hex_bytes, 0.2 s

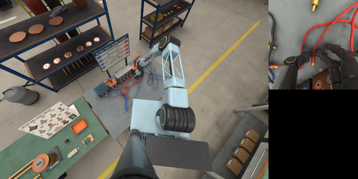R 78 1156 685, 0 100 0, -100 0 3, 2, tips 0 -12 177, 30 46 178, 0 14 179, -30 47 180. Base. Head 5 68. Camera 1182, 0 92 38, 100 0 0

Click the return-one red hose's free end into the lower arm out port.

800800800800800800FCD8008008008008008008008008008007DD7F8800800800800800
